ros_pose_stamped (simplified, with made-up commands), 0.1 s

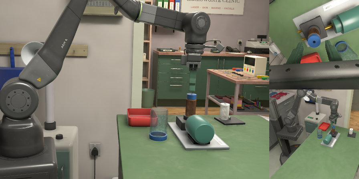R 647 -49 161, 0 -1 -100, -48 -88 1, 52. Camera 136 -1023 352, 28 94 -19, 96 -28 3
pose: {position: {x: 0.6469, y: -0.0486, z: 0.1608}, orientation: {x: 0.969, y: -0.246, z: -0.001, w: 0.003}}
gripper: {position: 0.0518}

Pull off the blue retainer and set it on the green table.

pose: {position: {x: 0.6468, y: -0.0486, z: 0.1461}, orientation: {x: 0.969, y: -0.246, z: -0.001, w: 0.003}}
